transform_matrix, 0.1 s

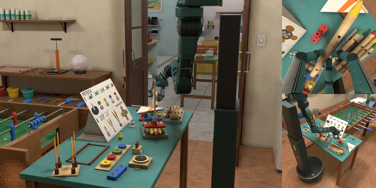R 323 -362 143, 21 -11 -97, -94 -28 -17, 20, tips 0 -25 153, 14 8 151, -13 7 151. Base. Camera -168 1637 668, 28 -93 -23, -96 -29 -1
matrix: 0.258 -0.944 0.206 0.323 -0.952 -0.285 -0.112 -0.362 0.164 -0.167 -0.972 0.143; gripper: 0.020; thumb: 0.000 -0.025 0.153; index: 0.014 0.008 0.151; middle: -0.013 0.007 0.151
base: 0.000 0.000 0.000

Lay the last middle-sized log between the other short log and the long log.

matrix: 0.183 -0.974 0.131 0.283 -0.977 -0.195 -0.086 -0.386 0.109 -0.112 -0.988 0.115; gripper: 0.005; thumb: 0.000 -0.009 0.146; index: 0.013 0.000 0.149; middle: -0.010 -0.002 0.148
